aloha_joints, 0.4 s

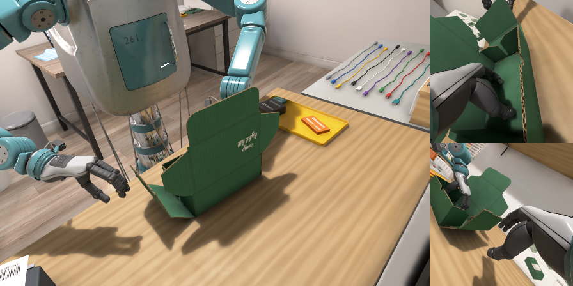R joints -28 71 -1 113 21 8 37, 424 -337 104, 50 29 -82, 72 38 58, 57, tips 15 11 124, 21 83 125, 4 83 125. L joints 82 5 -114 69 84 -24 1, 492 -75 17, 1 0 -100, -39 92 -1, 66, tips 14 -6 125, 21 -87 125, 4 -88 125. Torso joints 350. Base. Camera 901 -465 537, -59 54 -60, 72 69 -8
[1.424, 0.092, -1.993, 1.197, 1.473, -0.424, 0.015, 0.68, 0.014, -0.006, 0.125, 0.021, -0.087, 0.125, 0.004, -0.088, 0.125, -0.483, 1.238, -0.019, 1.969, 0.373, 0.138, 0.650, 0.59, 0.015, 0.011, 0.124, 0.021, 0.083, 0.125, 0.004, 0.083, 0.125, 0.350, 0.000, 0.000, 0.000]

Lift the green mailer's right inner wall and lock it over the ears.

[1.391, 0.093, -2.002, 1.180, 1.477, -0.409, -0.007, 0.66, 0.019, -0.007, 0.125, 0.021, -0.086, 0.125, 0.004, -0.083, 0.126, -0.090, 1.310, -0.408, 1.874, 0.197, 0.226, 0.831, 0.60, 0.015, 0.011, 0.124, 0.021, 0.084, 0.125, 0.004, 0.083, 0.125, 0.350, 0.000, 0.000, 0.000]
